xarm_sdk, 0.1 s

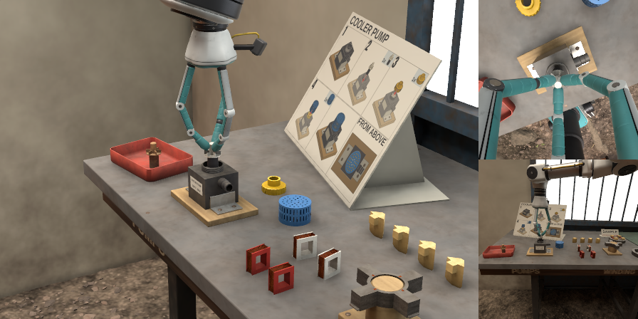R 446 -222 119, 0 0 -100, -89 -46 0, 7, tips 0 -10 199, 8 5 199, -8 5 199. Camera -300 -1288 609, 56 74 -37, 80 -60 0
arm.set_servo_cartesian([445.9, -221.7, 119.4, 179.8, 0.1, -62.4])
arm.set_gripper_position(33)
arm.move_thumb(0.0, -10.3, 198.6)
arm.move_index(8.4, 4.8, 199.0)
arm.move_middle(-8.0, 4.7, 199.2)

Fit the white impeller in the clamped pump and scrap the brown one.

arm.set_servo_cartesian([445.8, -221.0, 111.2, 179.9, 0.1, -62.4])
arm.set_gripper_position(0)
arm.move_thumb(0.0, -1.3, 195.4)
arm.move_index(-5.3, -3.0, 193.2)
arm.move_middle(5.7, -3.6, 193.3)
